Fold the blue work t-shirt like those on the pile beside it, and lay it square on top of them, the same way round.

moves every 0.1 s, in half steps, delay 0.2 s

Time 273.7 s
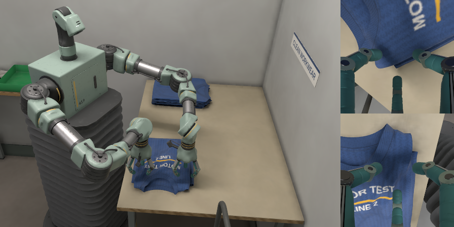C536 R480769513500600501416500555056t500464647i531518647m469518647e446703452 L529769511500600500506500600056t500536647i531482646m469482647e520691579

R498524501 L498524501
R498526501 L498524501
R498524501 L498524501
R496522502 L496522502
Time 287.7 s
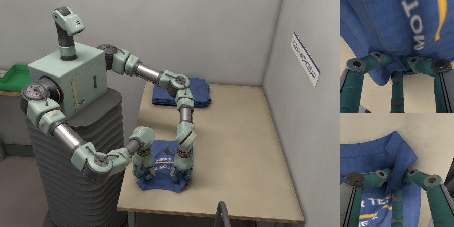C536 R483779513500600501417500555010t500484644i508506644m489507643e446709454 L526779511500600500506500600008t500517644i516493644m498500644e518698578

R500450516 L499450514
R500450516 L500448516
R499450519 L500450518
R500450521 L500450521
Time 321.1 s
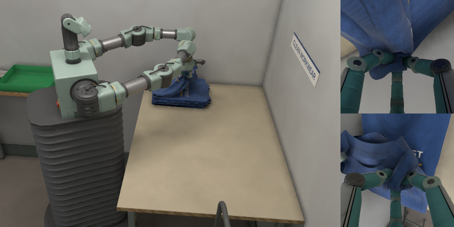C536 R536736673509589545448543426009t500484644i505506642m487504643e499689583 L539735716509589545400508506007t500516644i518497643m500500644e462681678

R508528494 L506526494
R507526492501500497500 L505526493
R505526493 L503526494501500497500
R505524493 L502522495
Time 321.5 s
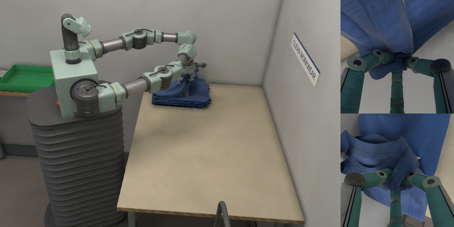C536 R538741673511589545449543426009t500484644i505506642m487504643e498692584 L541740716511589545401509506007t500516644i518497643m500500644e464685676

R503520494501498497500 L499520494
R500514496 L497514495
R499508494 L496510493
hold
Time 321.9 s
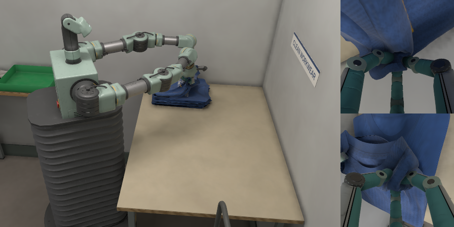C536 R540745672511589545449544426009t500484644i505506642m487504643e498695584 L542745715512589545401510506007t500516644i518497643m500500644e465688674

R496500493 L493500495
hold
hold
hold
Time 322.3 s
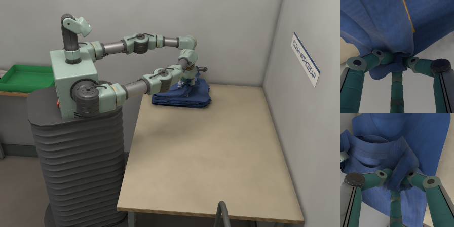C536 R540747672512589545450544426009t500484644i505506642m487504643e498696584 L543747715512589545401510506007t500516644i518497643m500500644e466690673

hold
hold
R494496494
R494496492
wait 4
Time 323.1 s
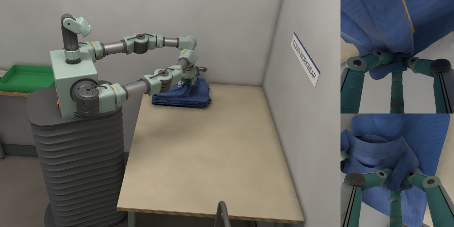C536 R540747672512589545450544426009t500484644i505506642m487504643e498696583 L543747715512589545401510506007t500516644i518497643m500500644e466690673

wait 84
R494496494 L490496494 B500501500
R494496492 L489496492 B501502499
R490496490 L485496490500498500500 B502504497
R489498488 L483496489 B503506496
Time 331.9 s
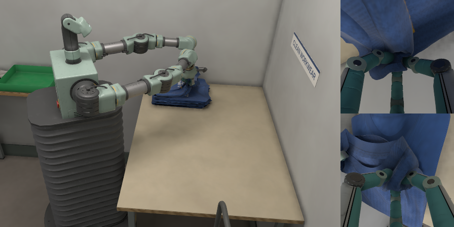C536 R540747672512588545450544426009t500484644i505506642m487504643e498696583 L543747715512588545401510506007t500516644i518497643m500500644e466690673

R488498486500498500500 L482496487500498500500 B504508496
R485498485 L479496486500498500500 B505509495
R482496483500496500500 L475496484500496500500 B506510494
R482496478500496500500 L474496480 B506512493
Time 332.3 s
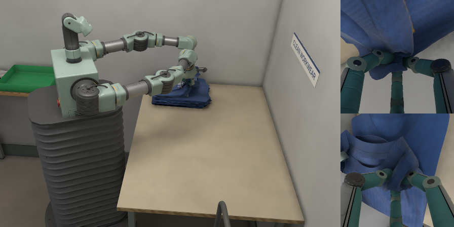C536 R540747672512588545450545426009t500484644i505506642m487504643e500696582 L543747715512588545401510507007t500516644i518497643m500500644e465688678

R481496476500496500500 L473496478500496500500e487486518 B507513493
R481496476500496500500e513516477 L473496478500496500500 B507514493
R477496478500496500500e512514476 L471496479500496500500 B507514492
R478498476500496500500 L470496478500496500500 B507515492
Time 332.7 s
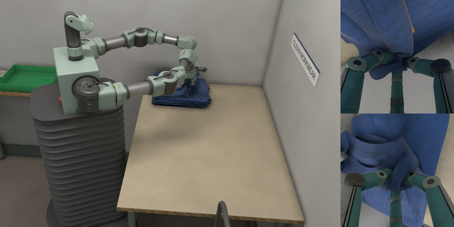C536 R540747672512589545450544426009t500484644i505506642m487504643e504697581 L543747716512588545401510507007t500516644i518497643m500500644e465686688

R476498476500494500500 L469496476500496500500 B508515491
R478498476 L469494476500494500500 B508515492
R479498477500494500500 L472496477 B508515491
R480496475 L472498477500494500500 B508515492
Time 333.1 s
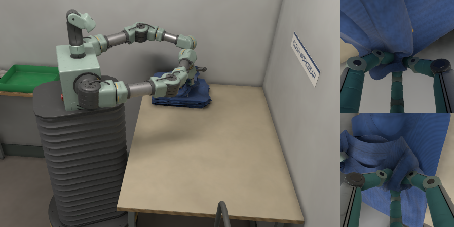C536 R539747672512589545450544426009t500484644i505506642m487504643e507699580 L542746716513588545401511507007t500516644i518497643m500500644e465683697

R479496477501496502500 L472496477 B508514492
R482496478501496502500 L474496480500496500500 B507513493
R482498480 L476496481500496500500 B506512493
R482496480500496500500 L477496483 B505511494
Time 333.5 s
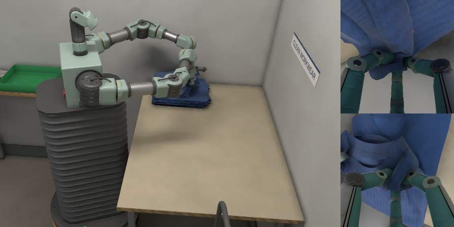C536 R539747673512589545449544426009t500484644i505506642m487504643e510699579 L542747716512588545401511506007t500516644i518497643m500500644e467681704

R483496482 L480496484500496500500 B505509495
R485496485500496500500 L482496487 B504507496
R489496488 L486496487 B503506497
R492498489 L490496490 B502505497
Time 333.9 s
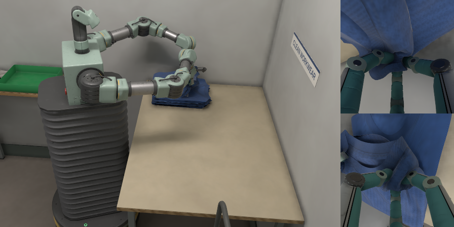C536 R539747673512589545450544426009t500484644i505506642m487504643e512700578 L542747716512588545401511506007t500516644i518497643m500500644e468679710

hold
L494496497
hold
hold
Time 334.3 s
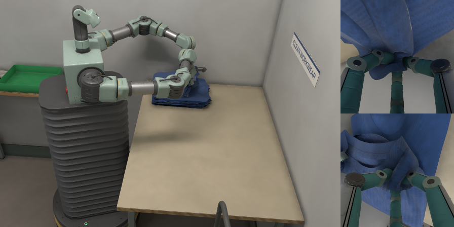C536 R539747672511589545450544426009t500484644i505506642m487504643e512700578 L541747716512589545401511506007t500516644i518497643m500500644e469679712

hold
hold
hold
hold
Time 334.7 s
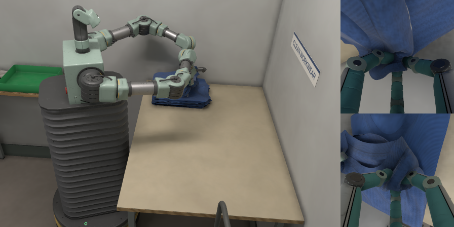C536 R539747672511589545450544426009t500484644i505506642m487504643e512700578 L541747715512589545401511506007t500516644i518497643m500500644e469679712

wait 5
R501498497 L500498496
R503498496497502499500 L502498495498500501500
R505500497 L506502494496500502500
R510502497496502500500 L512504496494502501500
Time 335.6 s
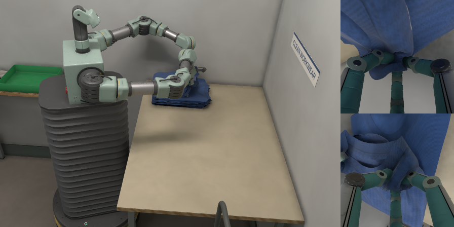C536 R539747672511589545450544426009t500484644i505506642m487504643e512700578 L541747716512589545401511506007t500516644i518497643m500500644e469679712

R514506497494502501500 L514506497494502501500
R516508496492502502500 L516508496492502502500
R516510496489502501500 L516510496492502502500i470510482
R516512496489502501500 L518512495489502501500
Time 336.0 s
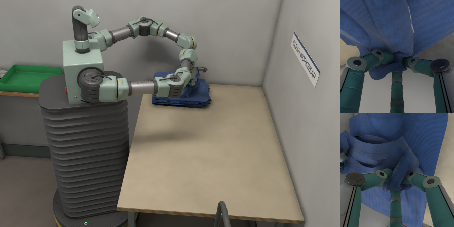C536 R540748672512590543449542425009t500484644i505506642m487504643e512699580 L543748715512590542401510506007t500516644i518497643m500500644e470680711

R514514497489502501500 L516514496489502501500
R513516495489502501500 L514516497489502501500
R512518496490500503500 L512516498490502503500
R511518494488502504500 L512516496490502503500
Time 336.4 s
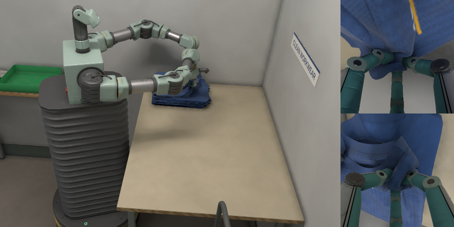C536 R543750672511592537447537424009t500484644i505506643m487504643e511698584 L546750715511592537401509507007t500516644i518497643m500500644e471683709

R509520495488502504500 L510520497490502503500
R509520495489502501500 L508520498489502501500
R507520496489502501500 L506522499489502501500
R504522495489502501500 L505522497489502501500
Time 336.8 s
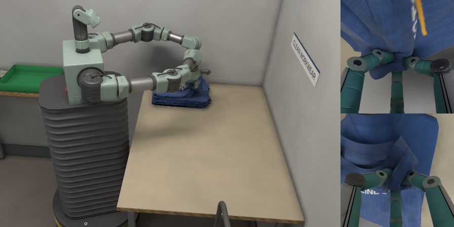C536 R545754671509595531446531422009t500484644i505506643m487504643e509698589 L549754714510594532401508507007t500516644i518497644m500500644e473687707

R503522496489502501500 L505522497489502501500
R503522494489502501500 L505520497489502501500
R503520496489502501500 L504520498489502501500
R502520495489502501500 L504518498489502501500
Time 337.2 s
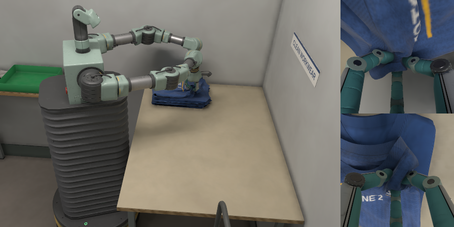C536 R547758671509596525445526421009t500484644i505506643m487504643e506698594 L550758714509596525401507508008t500516644i518497644m500500644e474690705

R500518496491500500500t500522488 L502518499491502500500
R500516496493500499500 L501516497493502499500
R499512494495500498500 L499512498
R497508495i478483480 L498508496496500500500
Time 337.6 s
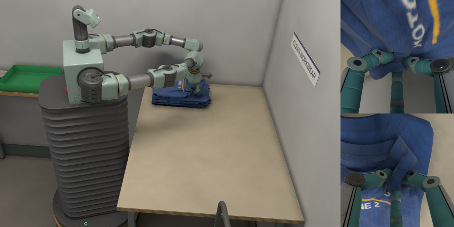C536 R548761671508598520444521420009t500484644i505506643m487504643e503699601 L552762715508598519401507509008t500516644i518497644m500500644e476694702

R497504495497500499500
hold
Rt500522487
hold
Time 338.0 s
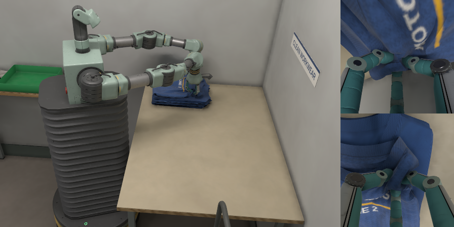C536 R548763671509598517444519419009t500484645i505506643m487504643e501699604 L552763715509598517401507509008t500516644i518497644m500500644e477696701

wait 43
R494500494 L496498497
Rt500517491i484487486m520492487 L496500497t500486492i475507486m519512482
R496502493t500500498i502498498m503501498 L496502497502500499500t500501499i492498497m497499497
R498504492t500484502i521509504m486511503 L498502496t500516502i508488502m474486502
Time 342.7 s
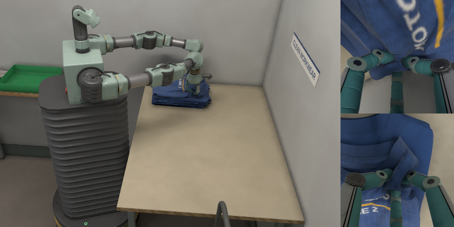C536 R548763671509598517444519419009t500484645i505506643m487504643e500699605 L552763715508598516401507509008t500516644i518497644m500500644e477696700

R500504491t500480502i526511504m481514504 L498502496501500497500t500519503i514486503m471483503
R498502492499500498500t500481502i526512503m480514504 L499500498t500520503i517486503m470482502
R498500492t500491501i512506501m484511502 L497500499t500514502i514490502m486491501
R497500490t500498500i503502500m488508500 L497500499501498497500t500509501i511492501m496497500
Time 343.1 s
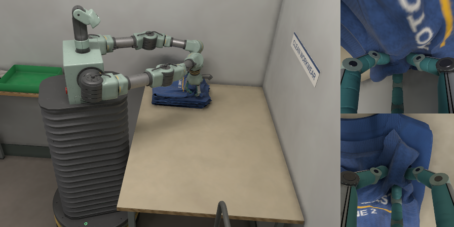C536 R549764671508598517444519419036t500471646i521513646m478512645e500700604 L553764715509598517401507509034t500529645i523488645m481490646e477696700

R499502489501500497500t500502500m491507500 L499502498
R499502489m497503500 L499502498501498497500t500497499i495503499m505503499
R500502491500500496500t500505499i494497499m507497500 L498502501t500488497i482511496m513508496
R502502490t500508498i490494497m513494498 L498502501500500496500t500479494i472517490m522513491
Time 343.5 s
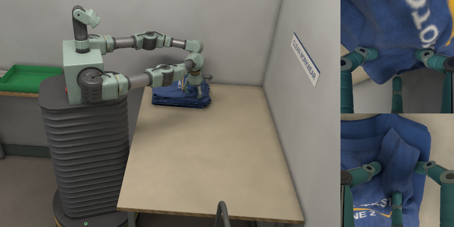C536 R549765670509598516444519419060t500463647i532518647m465519646e501700604 L553765715510598517401509508064t500540647i536478647m468481646e477697700

R503502489498498496500t500508498i489494497m514493498 L498502501t500478493i474516489m522513490
R505502488i494497499m510496499 L501500502t500488498i488508496m511506497
R504500486498498496500t500502500i498499500m504499500 L501498502499500498500t500497501i499501502m500500502
R502500487i501500501m501501501 L501498502498498496500t500500502i502499503m497498503
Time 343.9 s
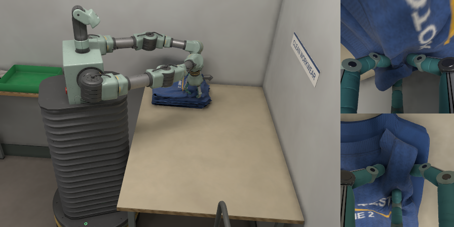C536 R550765669511598516445519419042t500470645i524514645m474514645e501700603 L554765716511598517401510508019t500522642i513492640m487493639e477697700

R504500486500500496500t500500501i502501501m500501501 L498498501t500500502i502499503m497498503
Rm500502501 L500500500t500501502i503498503m496498503
R502500490 L498500501m497498502
R502500490499500498500i501501501m501502501 Li502499501m498498502
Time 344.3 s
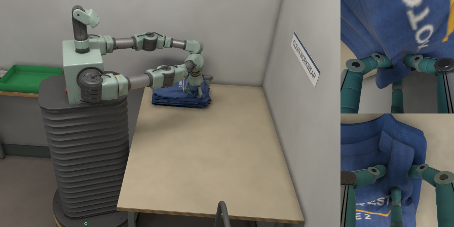C536 R551765668512598516446520418039t500471646i523513645m475512645e502700602 L555765716512598516401511507021t500522644i515492643m485492643e477698699

Ri501501501 L497500499m498499502
Rm501503501 Lt500501501i501499501m498499501
Li501499501
Li501499501
